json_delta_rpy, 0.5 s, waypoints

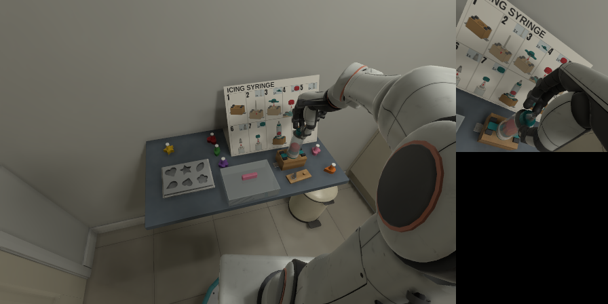R 579 -95 199, -1 -1 -100, 100 9 -1, 33, tips 21 39 176, 34 93 178, 9 93 178, -14 57 94, -30 55 84. Base. Head 2 50. Camera 18 158 719, 65 2 -76, 3 -100 0

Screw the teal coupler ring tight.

{"arm": {"position": {"x": 0.4, "y": 0.6, "z": 0.8}, "rotation": {"roll": 0.4, "pitch": -0.4, "yaw": 31.6}, "thumb": {"thumb_x": -0.1, "thumb_y": 0.2, "thumb_z": -0.1}, "middle": {"middle_x": 0.0, "middle_y": -0.1, "middle_z": 0.0}, "ring": {"ring_x": -0.1, "ring_y": 0.0, "ring_z": 0.2}, "little": {"little_x": 0.4, "little_y": 0.0, "little_z": 0.0}}, "base": {"forward": 0.0, "left": -0.1, "turn_left": 0.0}}
